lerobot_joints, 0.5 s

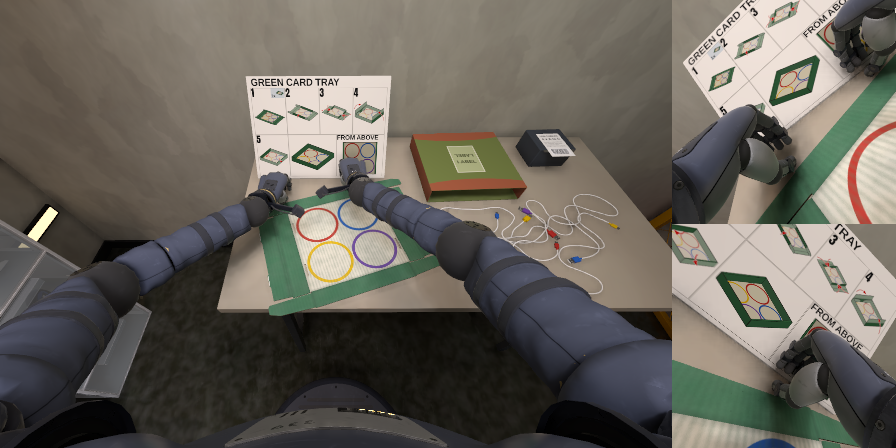R joints 56 1 -79 32 -13 -23 86, 763 -27 820, 43 6 -90, 89 12 44, 17, tips 15 32 124, 21 64 126, 4 64 125, -12 65 122, -28 67 109. L joints 45 28 -69 67 -11 -29 77, 702 155 820, 43 -6 -90, -89 13 -44, 17, tips 15 -32 124, 21 -64 126, 4 -64 125, -12 -65 122, -28 -67 109. Torso joints 762. Base. Head 0 54. Camera 120 0 1463, 58 0 -81, 0 -100 0
{"right_j1.pos": 55.8, "right_j2.pos": 0.6, "right_j3.pos": -78.7, "right_j4.pos": 32.0, "right_j5.pos": -12.8, "right_j6.pos": -23.5, "right_j7.pos": 86.2, "right_grip.pos": 18, "right_thumb_x.pos": 14.8, "right_thumb_y.pos": 32.4, "right_thumb_z.pos": 123.5, "right_index_x.pos": 21.0, "right_index_y.pos": 64.2, "right_index_z.pos": 125.5, "right_middle_x.pos": 4.1, "right_middle_y.pos": 64.3, "right_middle_z.pos": 125.4, "right_ring_x.pos": -12.5, "right_ring_y.pos": 65.0, "right_ring_z.pos": 121.8, "right_little_x.pos": -27.7, "right_little_y.pos": 66.7, "right_little_z.pos": 109.2, "left_j1.pos": 44.7, "left_j2.pos": 27.6, "left_j3.pos": -69.4, "left_j4.pos": 67.2, "left_j5.pos": -11.2, "left_j6.pos": -28.8, "left_j7.pos": 77.1, "left_grip.pos": 17, "left_thumb_x.pos": 15.0, "left_thumb_y.pos": -32.5, "left_thumb_z.pos": 123.5, "left_index_x.pos": 20.9, "left_index_y.pos": -64.2, "left_index_z.pos": 125.5, "left_middle_x.pos": 4.1, "left_middle_y.pos": -64.2, "left_middle_z.pos": 125.4, "left_ring_x.pos": -12.4, "left_ring_y.pos": -65.2, "left_ring_z.pos": 121.7, "left_little_x.pos": -27.6, "left_little_y.pos": -66.6, "left_little_z.pos": 109.3, "t1.pos": 761.5, "forward.pos": 0.0, "left.pos": 0.0, "turn_left.pos": 0.0, "pan.pos": 0.0, "tilt.pos": 54.3}

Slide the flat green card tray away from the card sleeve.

{"right_j1.pos": 53.1, "right_j2.pos": 10.3, "right_j3.pos": -80.3, "right_j4.pos": 51.9, "right_j5.pos": -11.6, "right_j6.pos": -33.6, "right_j7.pos": 85.8, "right_grip.pos": 24, "right_thumb_x.pos": 14.9, "right_thumb_y.pos": 25.5, "right_thumb_z.pos": 125.5, "right_index_x.pos": 21.0, "right_index_y.pos": 64.2, "right_index_z.pos": 125.5, "right_middle_x.pos": 4.1, "right_middle_y.pos": 65.3, "right_middle_z.pos": 125.3, "right_ring_x.pos": -12.5, "right_ring_y.pos": 64.9, "right_ring_z.pos": 121.8, "right_little_x.pos": -27.6, "right_little_y.pos": 66.6, "right_little_z.pos": 109.2, "left_j1.pos": 43.3, "left_j2.pos": 29.7, "left_j3.pos": -70.2, "left_j4.pos": 72.9, "left_j5.pos": -12.4, "left_j6.pos": -32.5, "left_j7.pos": 78.5, "left_grip.pos": 25, "left_thumb_x.pos": 14.6, "left_thumb_y.pos": -25.7, "left_thumb_z.pos": 125.4, "left_index_x.pos": 20.9, "left_index_y.pos": -64.2, "left_index_z.pos": 125.5, "left_middle_x.pos": 4.2, "left_middle_y.pos": -63.5, "left_middle_z.pos": 125.2, "left_ring_x.pos": -12.4, "left_ring_y.pos": -65.1, "left_ring_z.pos": 121.7, "left_little_x.pos": -27.6, "left_little_y.pos": -66.5, "left_little_z.pos": 109.2, "t1.pos": 761.6, "forward.pos": 0.2, "left.pos": 0.0, "turn_left.pos": 0.0, "pan.pos": 0.0, "tilt.pos": 54.3}
